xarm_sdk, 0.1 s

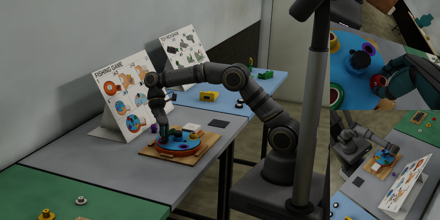R 465 160 52, 1 1 -100, -73 69 0, 23, tips 13 20 104, 20 56 105, 6 56 105. Base. Camera -413 1419 761, 53 -77 -36, -82 -57 0
arm.set_servo_cartesian([465.4, 160.1, 52.3, -179.8, 0.8, -133.4])
arm.set_gripper_position(245)
arm.move_thumb(12.7, 20.2, 104.4)
arm.move_index(20.2, 56.0, 105.0)
arm.move_middle(5.7, 56.2, 105.4)
base.move(0.0, 0.0, 0.0)

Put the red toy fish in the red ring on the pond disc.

arm.set_servo_cartesian([466.0, 159.9, 52.8, -179.8, 0.8, -133.4])
arm.set_gripper_position(221)
arm.move_thumb(12.7, 20.7, 104.4)
arm.move_index(20.2, 56.1, 105.1)
arm.move_middle(5.6, 56.2, 105.4)
base.move(-0.2, -0.1, 0.0)
